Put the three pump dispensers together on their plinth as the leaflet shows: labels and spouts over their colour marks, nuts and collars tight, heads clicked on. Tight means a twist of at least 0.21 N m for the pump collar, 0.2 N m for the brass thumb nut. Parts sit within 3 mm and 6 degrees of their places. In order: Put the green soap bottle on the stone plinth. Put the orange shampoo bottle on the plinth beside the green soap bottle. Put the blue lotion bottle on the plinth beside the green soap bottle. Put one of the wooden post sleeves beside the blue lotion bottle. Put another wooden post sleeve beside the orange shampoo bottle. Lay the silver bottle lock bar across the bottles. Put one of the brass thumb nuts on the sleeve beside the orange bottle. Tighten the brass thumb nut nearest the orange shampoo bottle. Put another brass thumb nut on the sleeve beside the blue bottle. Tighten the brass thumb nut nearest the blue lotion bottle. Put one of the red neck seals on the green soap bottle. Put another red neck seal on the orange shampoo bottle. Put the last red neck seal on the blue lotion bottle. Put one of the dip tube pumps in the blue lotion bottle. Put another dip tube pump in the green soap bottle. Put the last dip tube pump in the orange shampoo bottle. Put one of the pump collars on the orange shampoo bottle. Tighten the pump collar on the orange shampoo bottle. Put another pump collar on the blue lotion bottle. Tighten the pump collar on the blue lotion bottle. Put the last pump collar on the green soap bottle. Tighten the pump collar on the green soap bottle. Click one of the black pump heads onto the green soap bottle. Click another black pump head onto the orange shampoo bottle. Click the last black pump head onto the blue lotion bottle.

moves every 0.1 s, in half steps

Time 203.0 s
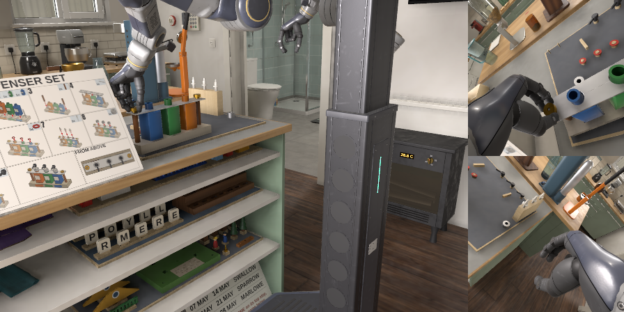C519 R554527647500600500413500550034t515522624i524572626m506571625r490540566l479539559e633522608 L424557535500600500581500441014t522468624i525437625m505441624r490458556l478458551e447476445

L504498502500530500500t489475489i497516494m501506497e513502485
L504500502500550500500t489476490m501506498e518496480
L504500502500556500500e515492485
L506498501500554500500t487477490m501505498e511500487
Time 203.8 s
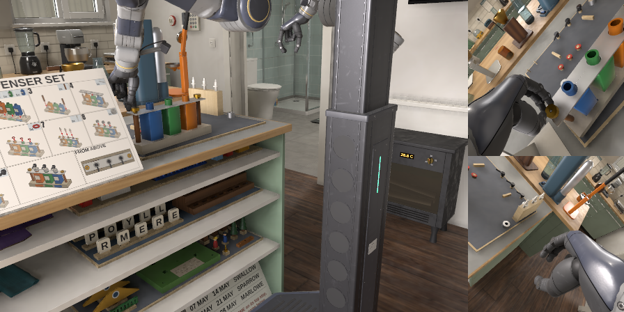C519 R554527647500600500413500550034t515522624i524572626m506571625r490540566l479539559e633522608 L423557535500600500546500411000t504454618i524442624m506443623r490457556l478458551e451475441

Lt512492499i498509498m499507498
Lt512494499m499507497
L508496497t511495499m500506497
L508488497500500498500t510499501i499505499m500504499
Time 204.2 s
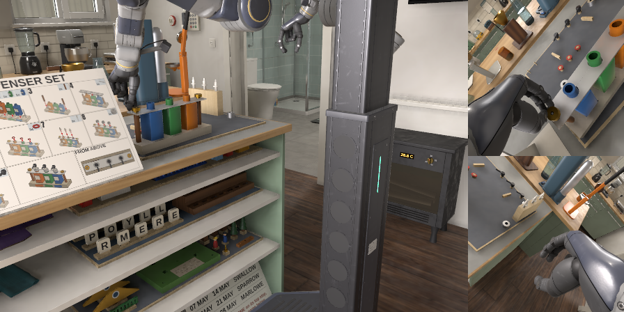C519 R554527647500600500413500550034t515522624i524572626m506571625r490540566l479539559e633522608 L423556535499600500546500411000t506454619i524444624m506444624r490457556l478458551e451475441

L510480499t510502502i499503499m500503499
L510476499t508503503i499502500m500502500e505500493
L510482497t507505502i500499500m500499500r500500501l500500501e503506494
L504492498t502512502i501490501m500491501r500502503l501502503
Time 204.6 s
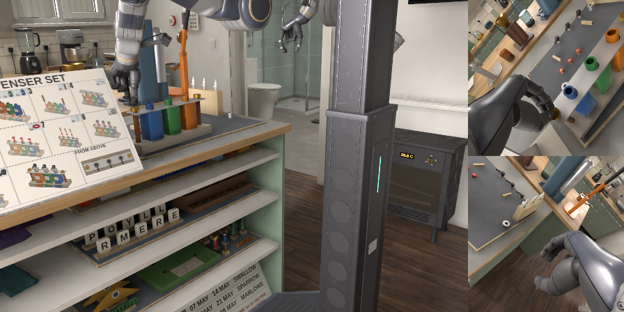C519 R554527648500600500413500550034t515522624i524572626m506571625r490540566l479539559e633522608 L424552535500600500546500411000t514458622i523446624m506445624r490457556l478458551e453475439

Lt501519502i501483501m500484501r500501505l501503505
Lt500519502i501483501m500484501r500502508l500502504
L500500498l500501503
Lr500501505
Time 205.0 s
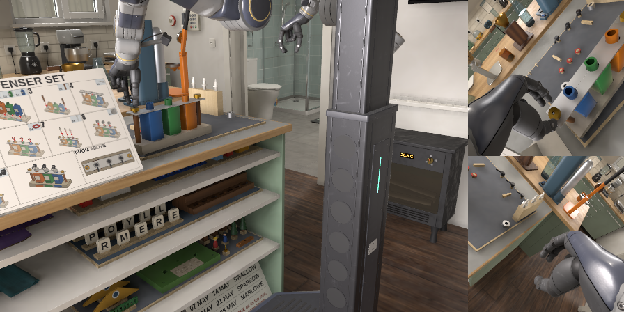C519 R554527648500600500413500550034t515522624i524572626m506571625r490540566l479539559e633522608 L424552535500600500546500411035t515478624i524428625m506428625r490460564l478461556e453475440

Lm500499500l501500502
hold
Ll501500502
Ll500500502
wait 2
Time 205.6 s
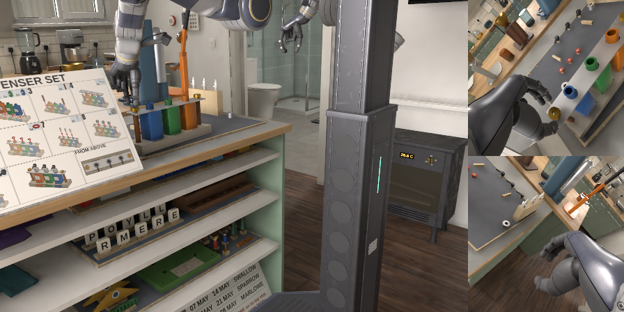C519 R554527648500600500413500550034t515522624i524572626m506571625r490540566l479539559e633522608 L424552535500600500546500411038t515480624i524427625m506427625r490460566l479461559e453475439

L504506498
L504514498
L504520498
L502520498
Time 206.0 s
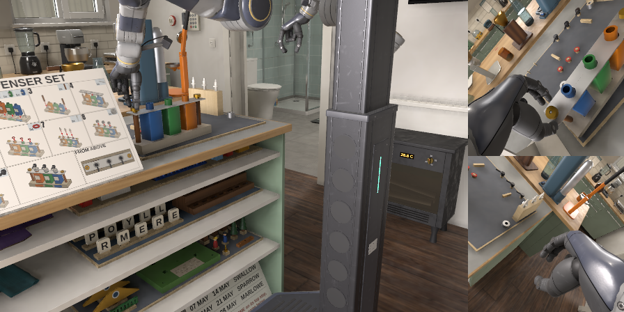C519 R554527648500600500413500550034t515522624i524572626m506571625r490540566l479539559e633522608 L425555535500600500546500411038t515480624i524427625m506427625r490460566l478461559e452477440

L502512498
L502504498
hold
hold
Lt500497500i499501500m500501500
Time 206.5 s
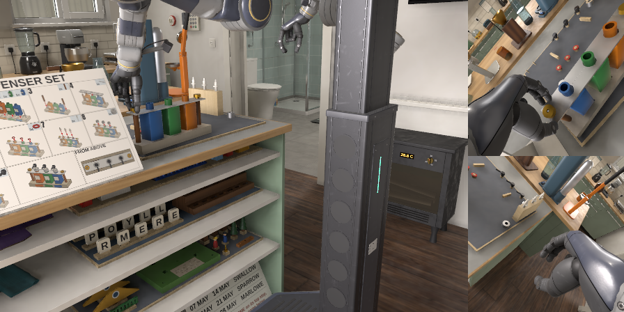C519 R554527648500600500413500550034t515522624i524572626m506571625r490540566l479539559e633522608 L425557535500600500546500411038t515480624i524427625m506427625r490460566l478461559e452478440

L500498498500496500500t501489498i499505499m500505499r500500498l500500499
L502498498500476500500t500496500i499502500m500502500r500500499l501500500e498518498
L502498498500454500500t501488497i500506499m500506498r500500498l501500499e492534503
L502498498500440500500t500499500i500501500m500501500r500500501l500500501
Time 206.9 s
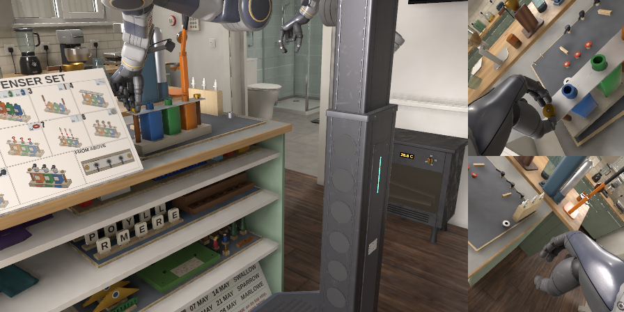C519 R554527647500600500413500550034t515522624i524572626m506571625r490540566l479539559e633522608 L425557535501600500565499424025t515471623i523432625m506432624r490460565l479461559e451481439

L500496500500432502500t500504501i500500501m500500501l500500501
L500496502500428502500t500507502i500498501
L500496502500428500500t500505501e455528557
L502498500500428500500
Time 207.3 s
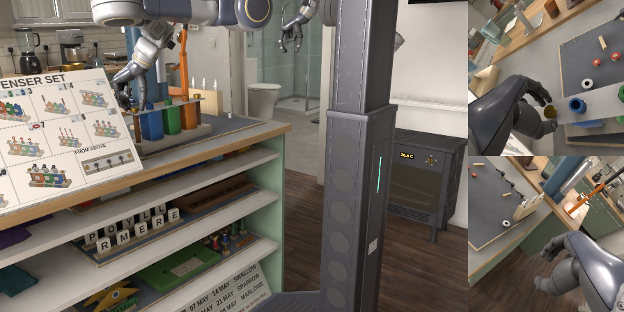C519 R554527648500600500413500550034t515522624i524572626m506571625r490540566l479539559e633522608 L424556535500600501595500468031t515477625i523431626m506430626r490460566l479461560e444489447

L502500498498430500500t500497500i500502500m500501500e455520573
L502502498498430500500t500493500i500506500m500506500
L504502500498428500500e460520582
L504502500498446500500t500494500i500506500m500506500
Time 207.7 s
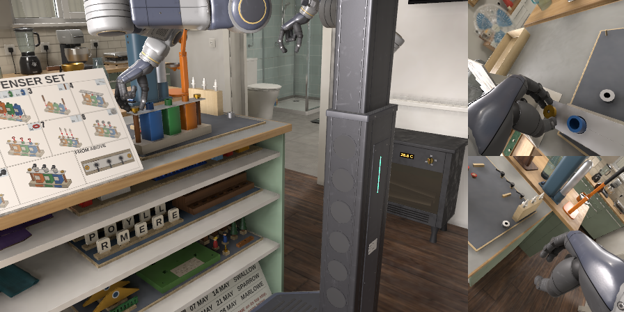C519 R554527648500600500413500550034t515522624i524572626m506571625r490540566l479539559e633522609 L425556535500600501598500519021t515472625i523436626m506435626r490460566l479461560e435494462

L502502498498476500500t500500499i500506500m500506500
Lt501492498i500504499m500504498r500500499l500500499
Lt502480493i499508496m499509495r500500497l500500498
Lt504469488i498512495m499513493l501500497
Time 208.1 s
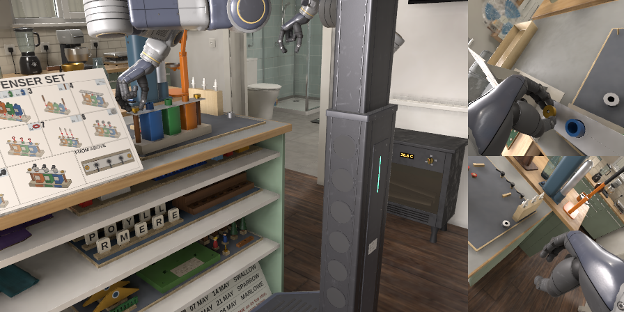C519 R554527648500600500413500550034t515522624i524572626m506571625r490540566l479539559e633522609 L424557535500600500597500525018t515471624i524439625m506437625r490460565l479461559e434495466

L502500498t503469488i498513495m499514494r500500497
L502500498500516500500m500514494r500500497l501499497
L500500498500542500500r500500497
L500500496500558500500i497514495r500500497l500500498e526480439
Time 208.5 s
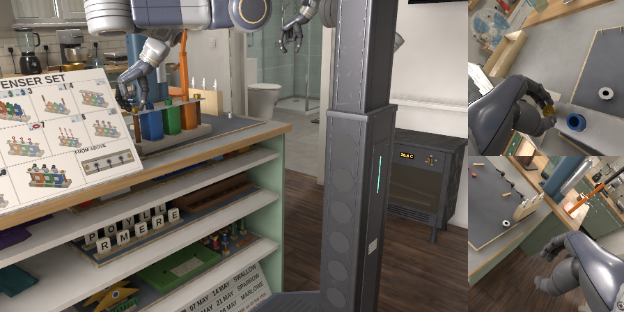C519 R554527648500600500413500550034t515522624i524572626m506571625r490540566l479539559e633522609 L425557535500600500600500504016t518469624i524439625m506438625r490460561l479460555e436494462

L500500496500564500500r500500497l500500498
L500500498500564500500e537480430
L500500500502564500500t495473489m499511495r500499497l500499498
L502500500502548500500e530480459
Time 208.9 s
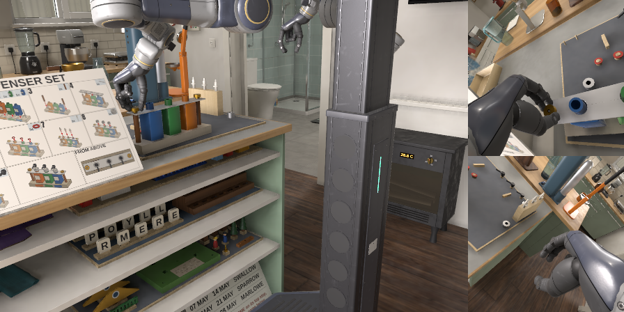C519 R554527647500600500413500550034t515522624i524572626m506571625r490540566l479539559e633522609 L424557535500600500593500464014t524468624i523438625m506441624r490460559l479460553e443490447

L502498500500522500500t489474489m500507496l500499498
L502498500500506500500t487475490m501507497r500499499
hold
Lt489477491i498514495l500499499
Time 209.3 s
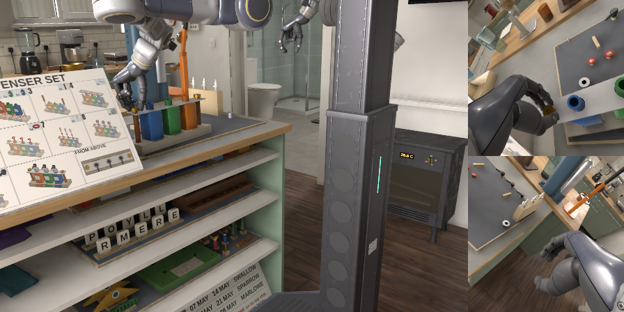C519 R554527648500600500413500550034t515522624i524572626m506571625r490540566l479539559e633522608 L425557535500600500589500455014t524467624i523438625m505439625r490459557l478459551e445487445

Lt495489497i499506498m500504498
Lt501500500i500499500m500501499r500501500l500500501
L500500498t501501500i500498500m500499500l500501501
Lt500502500i500497500m500497500
Lt499503500i500496500m500496500
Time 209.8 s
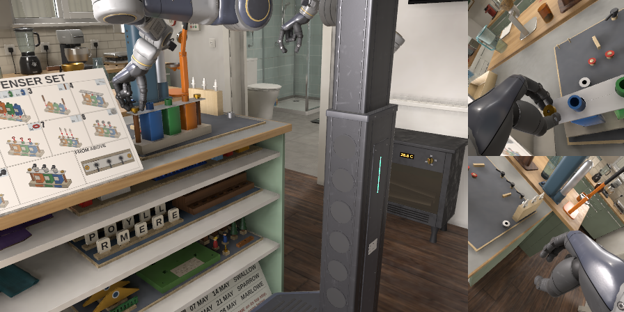C519 R554527647500600500413500550034t515522624i524572626m506571625r490540566l479539559e633522608 L424557535500600500589500455018t526470624i524436625m505438624r490460557l478459552e445488445

L502500498t495506500i500494500m500493500r500500502l501500502
Lt492507500i500496500m501494501r500499505l501501504
Lt492505500r500500505l500501503
L502498498500480500500t494502500l501502503
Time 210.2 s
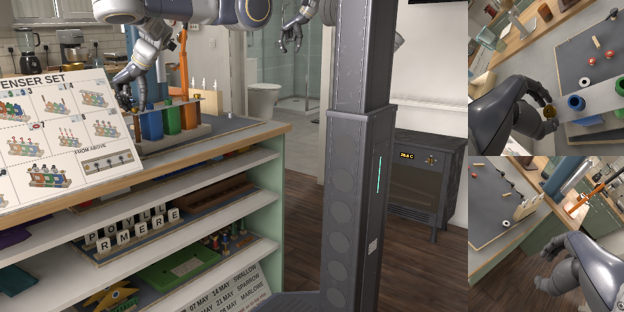C519 R554527648500600500413500550034t515522624i524572626m506571625r490540566l479539559e633522608 L424557535500600500590500457031t518476624i524431625m506431625r491459562l478460555e445488445

L502498500500448500500r500500502l501501503
L502496502500428500500m500499500r500500502l501501503e453524575
L502496500500420500500
L500498500500420500500r499500502e460524586
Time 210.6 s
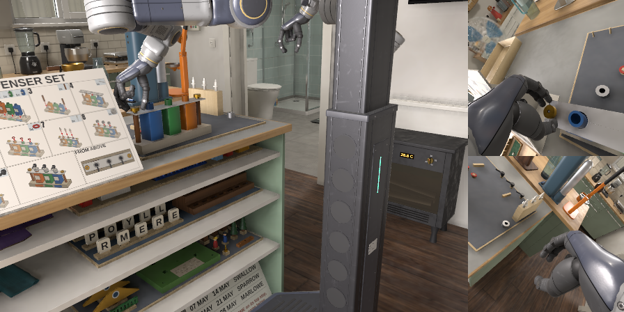C519 R554527648500600500413500550034t515522624i524572626m506571625r490540566l479539559e633521608 L425556535500600500600500501031t516477624i524431625m506430625r491459564l479462558e437493458

L502502498500420500500i500501500m500501500r499500502l500499502e466506588
L504500498498420500500t499491500i500509500m500509500e472470589
L502498498498422500500t500496500i500502500m500502500r500500501l500499501e483444592
L502500500498442502500t501485496i499507498m500507497r500500499l500500498e490450567
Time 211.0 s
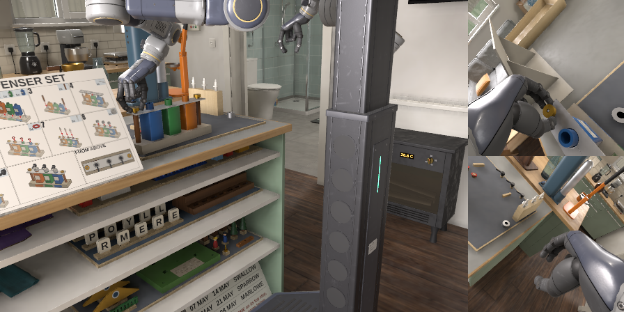C519 R554527648500600500413500550034t515522624i524572626m506571625r490540566l479539559e633522608 L425557535500600500582499557022t515472624i524436626m506436625r490459566l479461560e432488476

L500498500500474500500t500501500i500501500m500505500r500500501l500501500e499468536
L500498498500494500500t501491498i499507499m500506499r500500499l500500499
L500498496t502480494i499512497m500511496r500500497l500499498
Lt504467486i498516494m499515492r500500497l501500497
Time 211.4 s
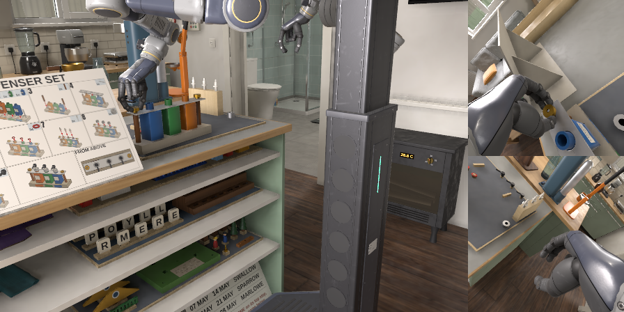C519 R554527647500600500413500550034t515522624i524572626m506571625r490540566l479539559e633522608 L425557535500600500575500566018t515470624i524438625m506437625r490459564l478460558e431484481

Lt503468487r500500497l501499497
L502500498500514500500t503468486i497516494m499515493r500500497l501499498
L502498498500538500500t502472489i498514495m500513494l501499498e506480477
L502498496500554500500t501475491i498513496m501512496r500500497l500500498
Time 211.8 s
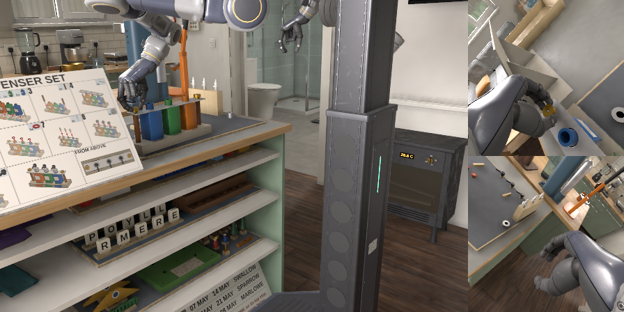C519 R554527648500600500413500550034t515522624i524572626m506571625r490540566l479539559e633522608 L425557535500600500586500551017t518469624i524437625m505439624r490459561l479460555e432482478

L502500496500558500500t500472489i498515495m501513495l500500498
L500500498500558500500t499469486i497518493m500513494r500499497l500500498e513498447
L498500502502558500500t498470487m500511494l500499498
L500500502502544500500t496472489i498517494m500508496r500499498
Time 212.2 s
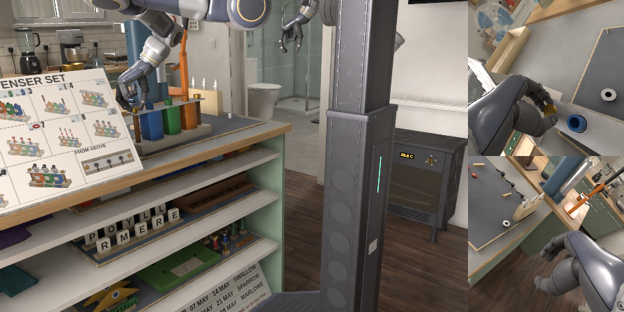C519 R554527647500600500413500550034t515522624i524572626m506571625r490540566l479539559e633522608 L425557534500600500599500512014t521468624i524437625m505442624r490459558l478459552e435480467

L500498500500520500500t495474489r500499498l500499499
L500498502
Lt492475490m501507497r500499499l500499499
Lt492476490i497516494m501506497r500499499
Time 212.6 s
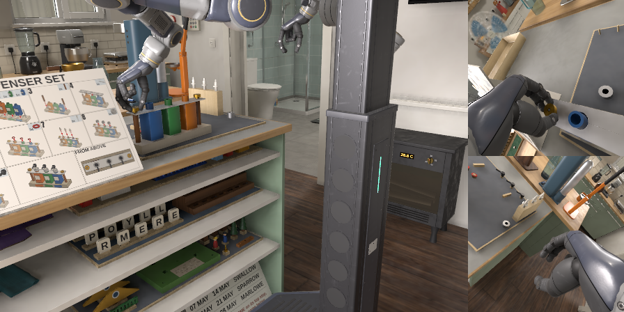C519 R554527647500600500413500550034t515522624i524572626m506571625r490540566l479539559e633522608 L425557534500600499600500507014t521468624i524437626m505441624r490458556l478458551e436479464

L500498502502516500500t491476490
L500500502502540500500e520484462
L502498502500540500500t490477491
L502498502500522500500
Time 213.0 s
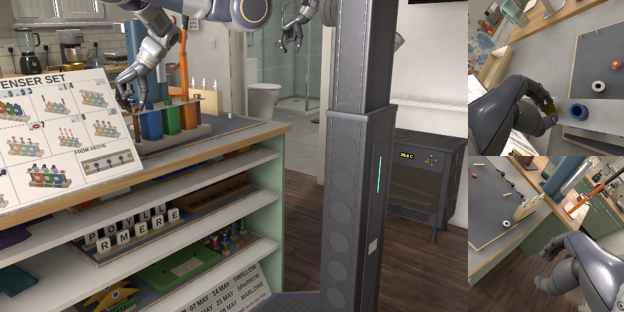C519 R554527647500600500413500550034t515522624i524572626m506571625r490540566l479539559e633522609 L425557534500600499599500486015t521468624i524435626m505442624r490457556l478458551e439477459

Lt489476490
L502498504
Lt491477491i498517494m500504498
Lt494489497i499508498m500502499
Lt500501500i499500500m501500500
Lt500502500i499498500m501498500
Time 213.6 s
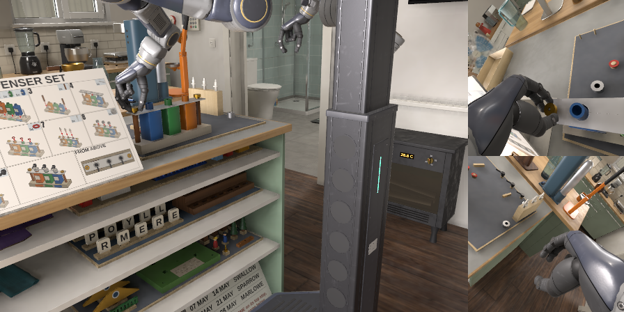C519 R554527647500600500413500550034t515522624i524572626m506571625r490540566l479539559e633522609 L424557534500600500599500484016t522469624i524435626m505442624r490457556l478458551e439477458

Lt499503500i500497500m500497500
L502492504t499503500i500497500m500495500
L502484504t497506500i500495500m500490501r500501502l500501502e502504496
L504478504t496505500i500498499m501489501r500501503l500501503e501510492
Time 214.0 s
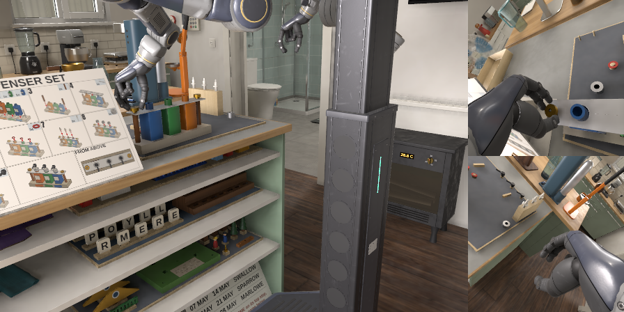C519 R554527647500600500413500550034t515522624i524572626m506571625r490540566l479539559e633522608 L424555535500600500599500483025t521473624i524431626m505437624r490458556l478458551e440477457

L504478498t495503500m501492501r500502507l500501504e503510490
L502484496i500501500m501497501l501502506e501506494
Lt497500500r500501503
L500498498r500500502l500501502
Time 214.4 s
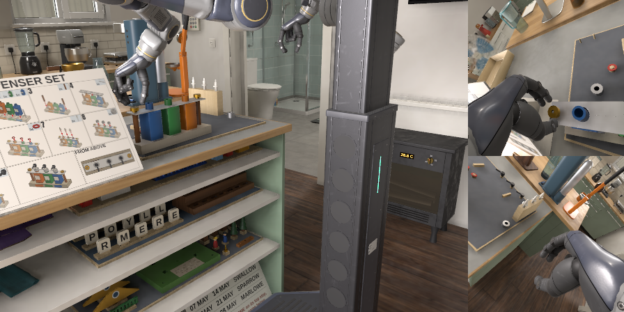C519 R554527648500600500413500550034t515522624i524572626m506571625r490540566l479539559e633522608 L425552535500600500599500484032t516476624i524430626m506429625r490460563l478460557e440478456

Lm500501500r500500502l500500502
hold
Lt500502501i500498501m500501499
Lt500510502i499488502m499511492
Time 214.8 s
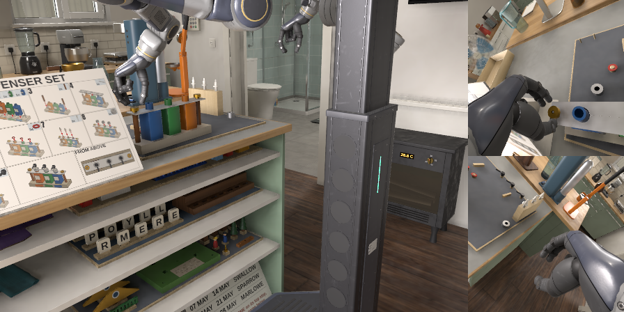C519 R554527648500600500413500550034t515522624i524572626m506571625r490540566l479539559e633522608 L425552535500600500599500484031t515476624i524430626m506430625r490460564l478460559e440478456

Lt500522502i497476501m499524475r500500501
Lt500528500i493471498m500524461
Lt500527497i493476496m501513462r500500501
Li494487497m501502476r500500501
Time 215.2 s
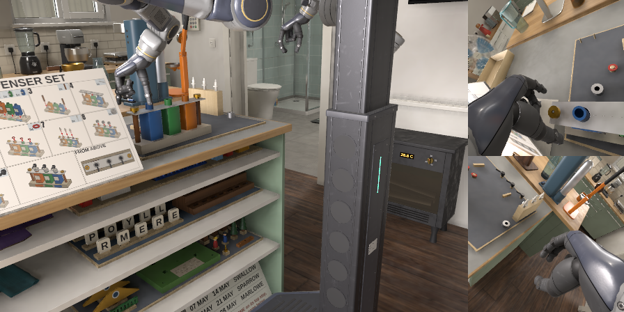C519 R554527648500600500413500550034t515522624i524572626m506571625r490540566l479539559e633522608 L425552535500600500599500484062t515505625i518400626m506456587r490460565l478460559e440478456

Lm500501489
Lm500501495
Lt501500500i500501500m500501497
L500492502t500491501i500508501
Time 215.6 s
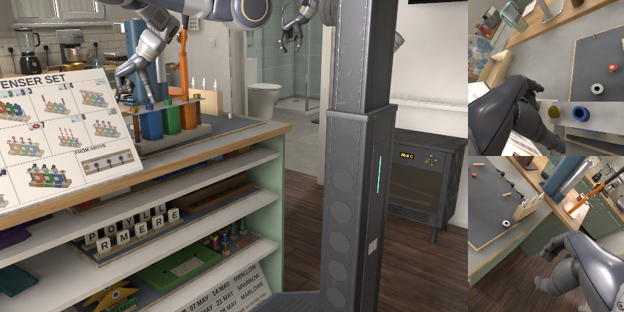C519 R554527648500600500413500550034t515522624i524572626m506571625r490540566l479539559e633522608 L425552535500600500599500484071t515512623i515396624m506456576r490460566l478460559e440478456

L499484508500504500500t500489502i500512501
L495480527500512500500t500486500i500509500
L489482551500520500500t500488495e484518522
L483492570500526500500t500490491i500506490e475538535
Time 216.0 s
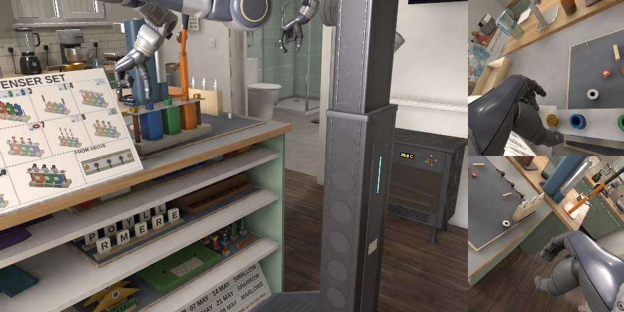C519 R554527647500600500413500550034t515522624i524572626m506571625r490540566l479539559e633522608 L423549541500600500597500476049t515497624i515410626m506456575r490460566l478460559e439479458

L480504580500530500500t500488483i500510485e474532547
L478514584502532500500t501489486i501511483e477522552
L480524582502532500500t501489490i501510489e479526556
L480534580502532500500t500496497i500503496e481530558
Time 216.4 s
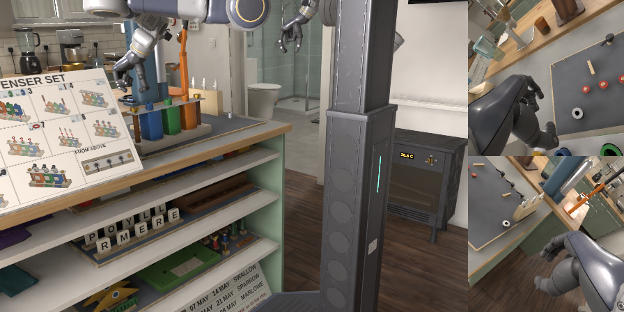C519 R554527648500600500413500550034t515522624i524572626m506571625r490540566l479539559e633522608 L418551560500600499589499454028t516483607i516423608m506456575r490460566l478460559e433485470

L481544576502530500500t500496499i500503499e485530554
L483554570502528502500t500499500
L484564564502526502500t500494499i501507498m500500497r500500498l501500499
L487574551500520502500t500500499i500502500m500500499r499500500l501501500
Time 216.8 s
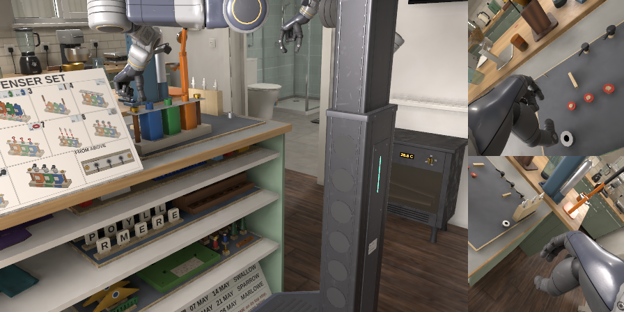C519 R554527648500600500413500550034t515522624i524572626m506571625r490540566l479539559e633522609 L414563576500600500577499436022t516479606i517427607m506456574r490460566l478460559e431493481

L490582537500516500500t500495499i501506498m500500498r500500498l500500499e498548542
L494582523502510500500t500502501i499498501m500500502r500500501l500500501e503548528
L497576510502504502500t500500501i500502499m500500501r500499500l501500500e504544522
L500562502502502502500t500503500i499497501r500500501l500500501
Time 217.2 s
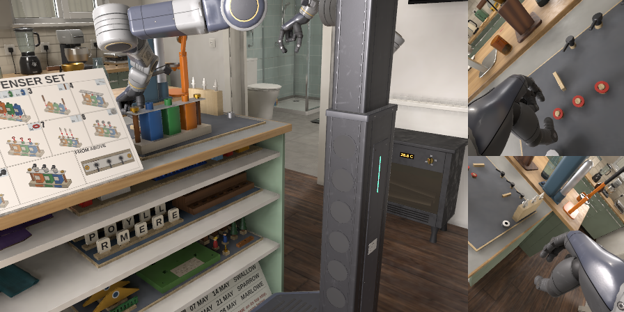C519 R554527648500600500413500550034t515522624i524572626m506571625r490540566l479539559e633522608 L413581582500600499571499429020t516477606i517429607m506456574r490460565l479461559e431503489

L500546498t500501500r500500501
L500532498
L502526496
L502518498
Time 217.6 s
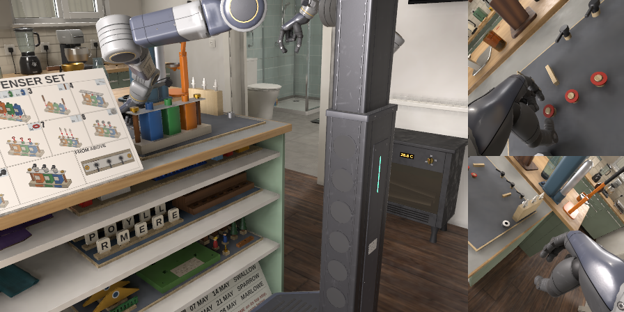C519 R554527648500600500413500550034t515522624i524572626m506571625r490540566l479539559e633522608 L413589582500600500571500429022t516478606i517428607m506456574r490460566l478461560e432509489

hold
hold
Lt500499500i500501500
Lt501495500i501505500
hold
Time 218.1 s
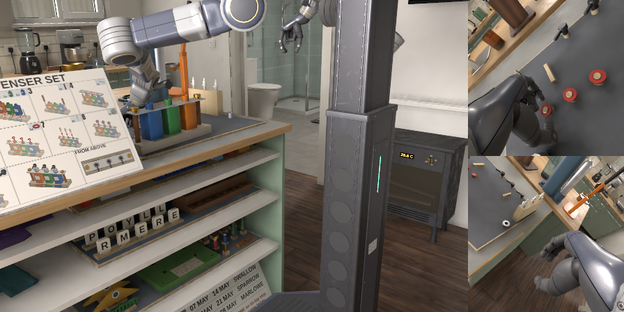C519 R554527648500600500413500550034t515522624i524572626m506571625r490540566l479539559e633522608 L413590582500600500571500429020t516477606i517429607m506456574r490460566l478461560e432510490

Li501505500
Li500505500
Lt500499500
Lt500498500i500505500
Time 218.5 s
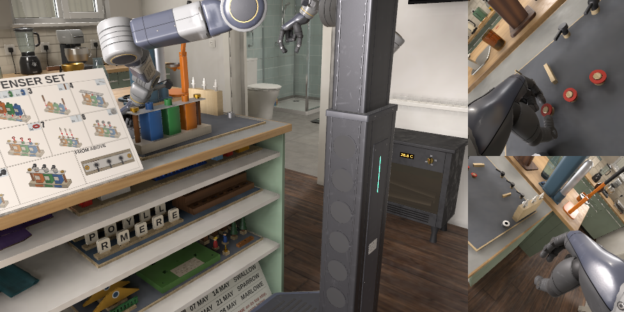C519 R554527648500600500413500550034t515522624i524572626m506571625r490540566l479539559e633522608 L413590582500600500571500429013t517473606i518435608m506456574r490460566l478461560e432510490

Lt500497500i500505500
Lt500496500i500502500
Lt500499499i500501499r500500499
Lt501497498i501503498m500500497r500500497l501500498
L500496498
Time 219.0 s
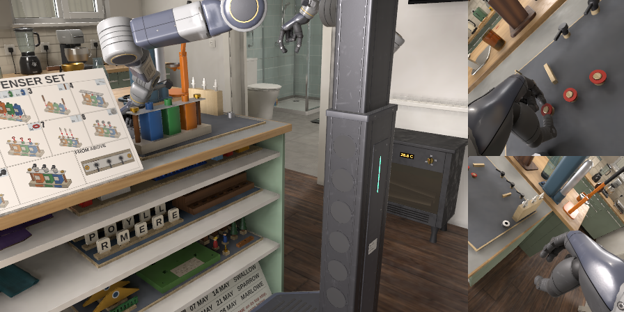C519 R554527648500600500413500550034t515522624i524572626m506571625r490540566l479539559e633522608 L413590582500600500571500429010t517472606i518437608m506456573r490460565l478461559e432510490

L500490498t501496499i501505499m500500497r500500497l501500497
L502480498t500497499m500500497r500500497
L502472498m500500497r500500497l500500498
L505454493m500500497r500500497l500500498e495470492
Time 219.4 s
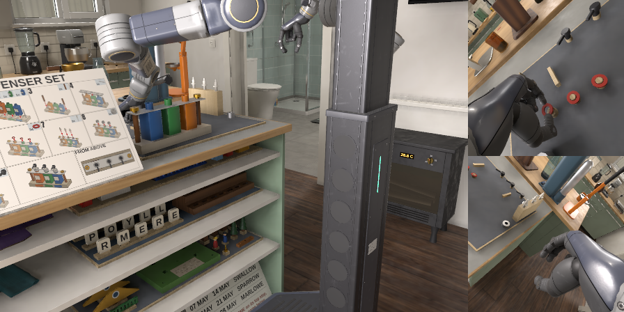C519 R554527648500600500413500550034t515522624i524572626m506571625r490540566l479539559e633522608 L413585582500600500571500429009t518471607i518437608m506456569r490460561l479461556e431508489

L513432489e493450489
L524414482m500500497r500499498l500499498
L540410472
L552416461
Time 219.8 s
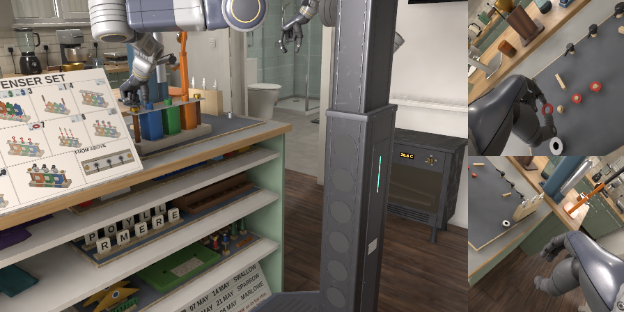C519 R554527648500600500413500550034t515522624i524572626m506571625r490540566l479539559e633522608 L419567578499600500571501429009t518471607i518437608m506456565r490459559l479460554e431497483

Re496500502 L562424456t499497498m500499499r499499498l500499498e504450461
L568434451e509452465
Re500496500 L573444447e512460461
L577462444e511474465
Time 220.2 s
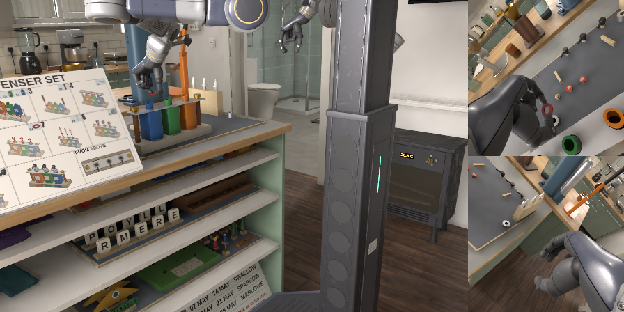C519 R554527648500600500413500550034t515522624i524572626m506571625r490540566l479539559e633522609 L434553567499600501571501429010t518471607i518437608m506455565r490458557l478459552e432487474

L575480447e509484471
L560504456
L534520477
L513522491
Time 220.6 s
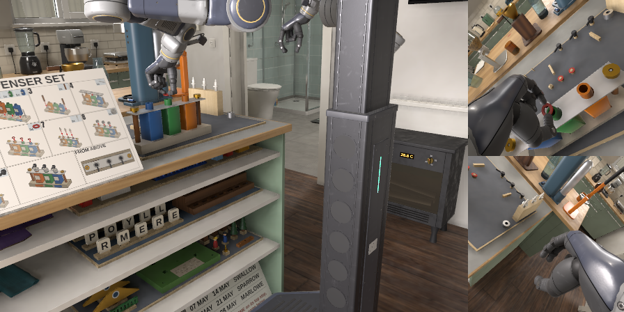C519 R554527647500600500413500550034t515522624i524572626m506571625r490540566l479539559e633522608 L445555560500600500571500429010t518471607i518437608m506455565r490458557l478459552e433487469

L504512498
hold
hold
hold
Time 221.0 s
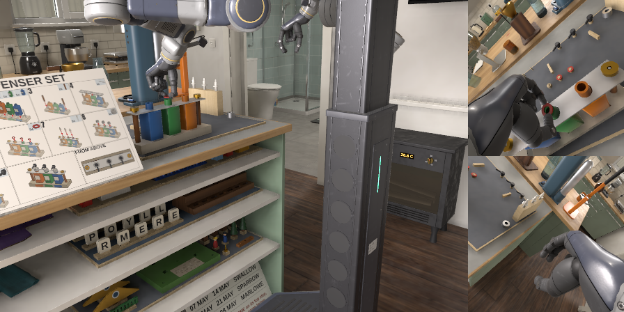C519 R554527648500600500413500550034t515522624i524572626m506571625r490540566l479539559e633522608 L445556560500600500571500429010t518471607i518437608m506455565r490458557l478459552e433488469

L502498498498500498500
L500500498496500498500
L500500498494500499500
L502502496494500499500
